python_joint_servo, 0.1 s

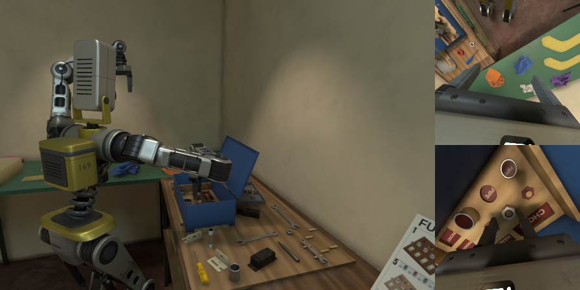R joints 58 68 -66 122 -103 91 -51, 360 -280 63, 0 0 -100, 98 20 0, 44. L joints 165 18 -137 64 -25 115 -150, 360 183 536, 0 0 -100, 0 100 0, 110. Torso joints 397. Base. Camera -602 -870 549, 87 44 -22, 45 -89 2
right.servo_j([1.013, 1.191, -1.145, 2.124, -1.791, 1.586, -0.888])
right.gripper.move(0.044)
left.servo_j([2.887, 0.312, -2.386, 1.111, -0.445, 2.012, -2.622])
left.gripper.move(0.110)
torso.move(0.397)
base.move(0.000, 0.000, 0.000)

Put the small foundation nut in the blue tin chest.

right.servo_j([1.033, 1.340, -1.084, 2.195, -1.705, 1.591, -0.823])
